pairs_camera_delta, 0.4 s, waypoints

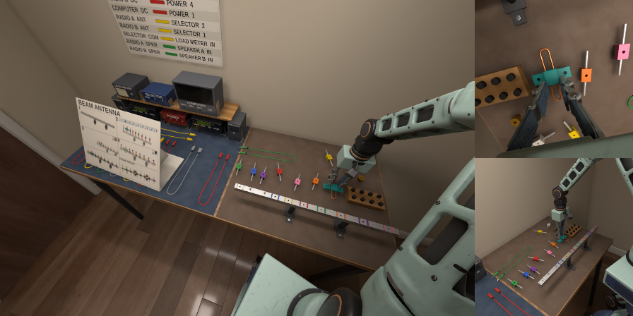R 403 98 722, 1 62 79, -95 -24 19, 25. Head 33 52. Camera 676, 0 -62 -78

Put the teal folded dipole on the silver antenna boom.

position x=-147 y=-27 z=-68 rotation rx=-0.1 ry=-0.1 rz=+0.0 grip=-10 | head pan=-0.2 tilt=+0.0
